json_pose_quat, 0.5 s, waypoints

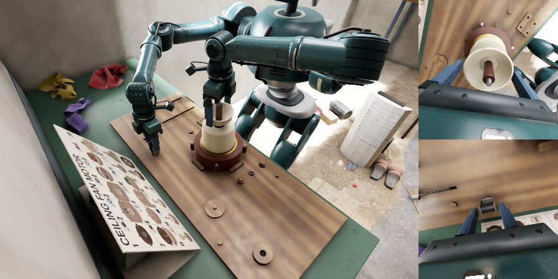R 563 -110 893, 1 0 -100, 2 100 0, 47. L 386 43 1030, -1 0 -100, -95 -33 1, 110. Base. Camera 784 460 1485, -46 -54 -71, -75 66 -1
{"right": {"position": [0.563, -0.110, 0.893], "rotation": [0.003, 0.008, 1.000, 0.002], "gripper": 0.047}, "left": {"position": [0.386, 0.043, 1.030], "rotation": [0.003, 0.815, -0.580, -0.001], "gripper": 0.110}, "base": [0.000, 0.000, 0.000]}

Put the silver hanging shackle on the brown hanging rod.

{"right": {"position": [0.563, -0.110, 0.853]}}
